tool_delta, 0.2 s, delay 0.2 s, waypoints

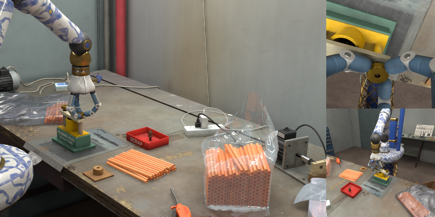R -262 599 1682, -1 100 -1, 45 0 -89, 23, tips 0 -22 131, 14 6 130, -15 15 131. Base. Camera 718, 1 32 95, 100 -2 0

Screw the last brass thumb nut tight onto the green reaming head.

R500500500500500500544t500478516i523516516m478507516 B500500500
